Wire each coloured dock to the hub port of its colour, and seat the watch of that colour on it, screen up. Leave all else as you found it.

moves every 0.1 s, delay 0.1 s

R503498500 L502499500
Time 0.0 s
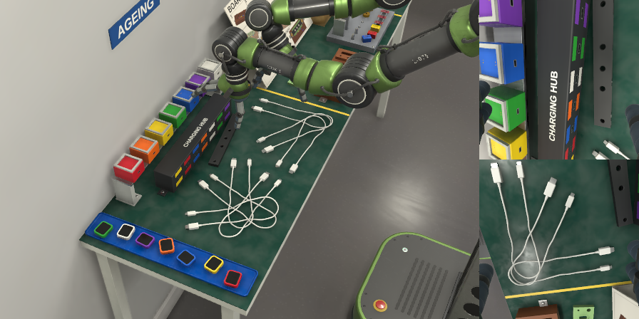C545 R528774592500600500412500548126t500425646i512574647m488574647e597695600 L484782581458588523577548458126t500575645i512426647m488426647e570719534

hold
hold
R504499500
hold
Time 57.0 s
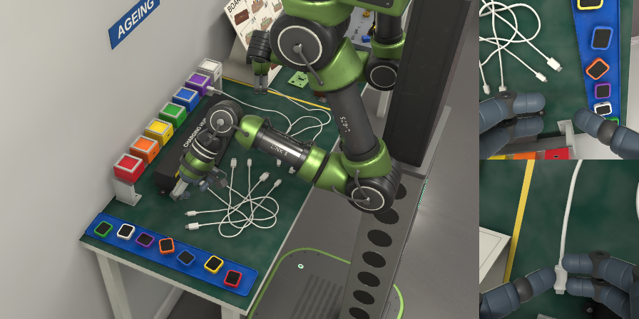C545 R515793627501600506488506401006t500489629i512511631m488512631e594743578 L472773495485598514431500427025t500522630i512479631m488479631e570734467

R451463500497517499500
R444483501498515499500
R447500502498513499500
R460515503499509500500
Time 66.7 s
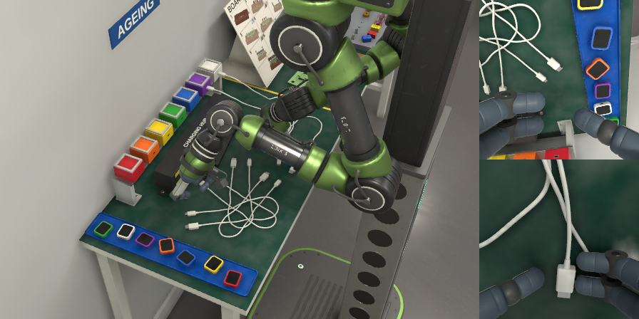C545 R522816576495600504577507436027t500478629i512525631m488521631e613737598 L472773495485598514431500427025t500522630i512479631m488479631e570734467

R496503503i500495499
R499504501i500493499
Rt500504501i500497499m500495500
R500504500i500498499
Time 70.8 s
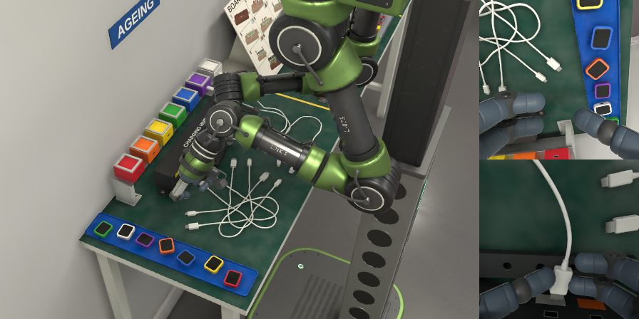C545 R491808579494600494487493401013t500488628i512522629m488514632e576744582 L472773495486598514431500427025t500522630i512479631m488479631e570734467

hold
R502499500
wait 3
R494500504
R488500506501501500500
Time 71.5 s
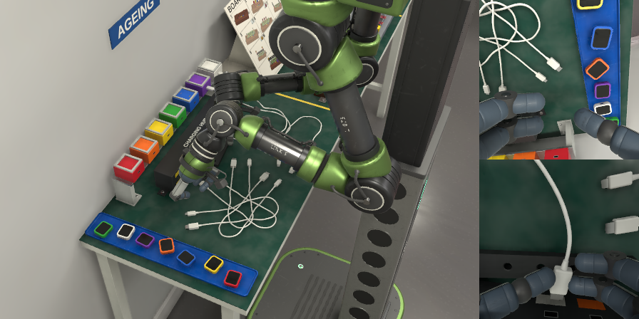C545 R490808579494600494486493401013t500488628i512522629m488514632e576744582 L472773495486598514431500427025t500522630i512479631m488479631e570734467

R486499507
R488499506
R491500505500500500500
R493500504
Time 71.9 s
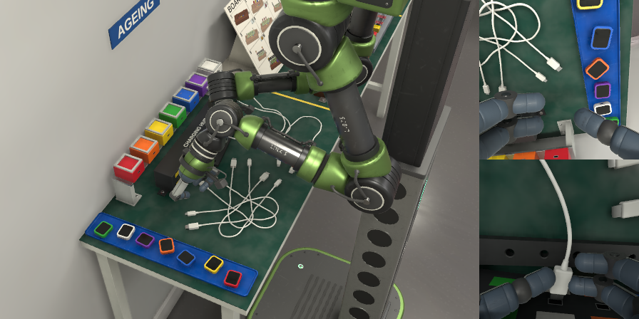C545 R487808581494600495486494401013t500488628i512522629m488514632e572743581 L471773495486598514431500427025t500522630i512479631m488479631e570734467

hold
R498500501
hold
hold
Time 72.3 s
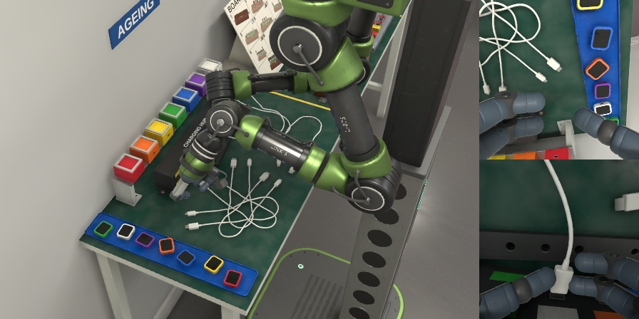C545 R486808582494600494486494401012t500489628i512522629m488515632e571743581 L472773495486598514431500427025t500522630i512479631m488479631e570734467

hold
R496499502t500505497i500498499m500492496
R493498504
R490498506t500506497i500497499m500490496
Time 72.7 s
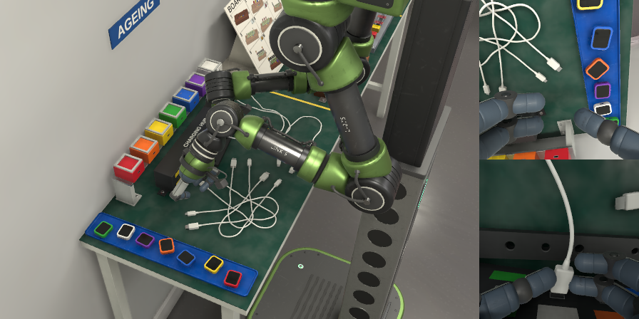C545 R485808582494600494486494401011t500490627i512520629m488516632e571743581 L472773495485598514431500427025t500522630i512479631m488479631e570734467

R488499506t500505498
R488499506
hold
hold
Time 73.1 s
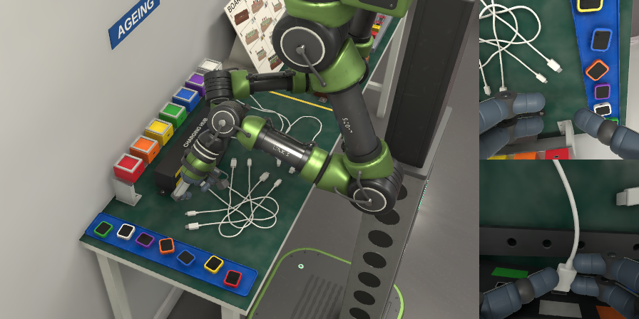C545 R485808582493600495485494401009t500491627i512520629m488516632e570743581 L473773495485598514431500427025t500522630i512479631m488479631e570734467

hold
R486500506t500509494i500494498m500484493
R483500508t500515488i500489495m500479488
Rt500516487i500488495m500478488
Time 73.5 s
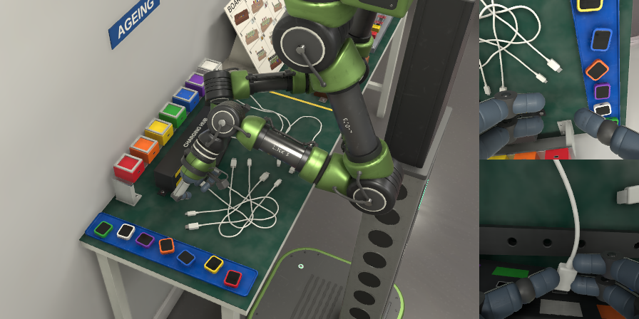C545 R485808583493600496484495401008t500493627i512519628m488517632e569743581 L473773495485598514431500428025t500522630i512479631m488479631e570734467

Ri500488495
R483499507
hold
hold
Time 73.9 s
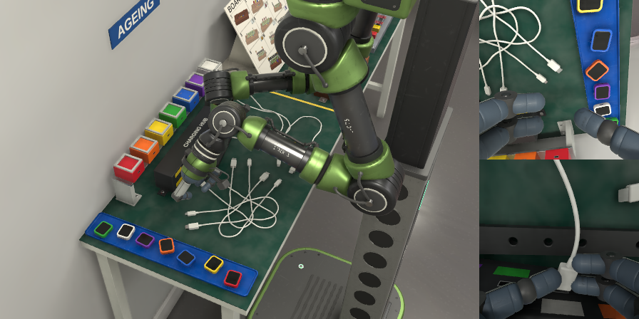C545 R484808583493600497483495402007t500493626i512519628m488517632e569743581 L473773495485598514431500427025t500522630i512479631m488479631e569734468

hold
R492499502
R499499499t500514489m500479489
R501499499t500509493i500491497m500483491
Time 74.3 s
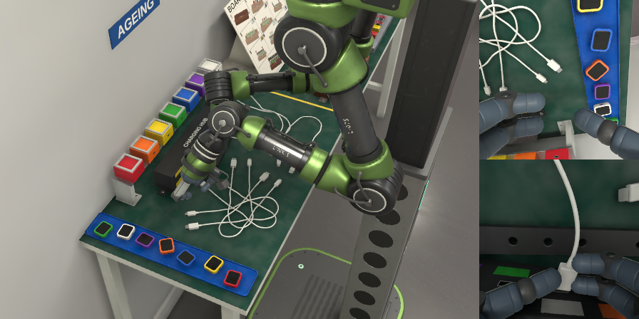C545 R484808583492600496483495402007t500493626i512518628m488516632e570743581 L472773495485598514431500427025t500522630i512479631m488479631e569734468

Rt500497499i500496500m500493495
R500500500t500489503i500500502m500501498
Rt500488503i500501502m500503498
Rt500488503
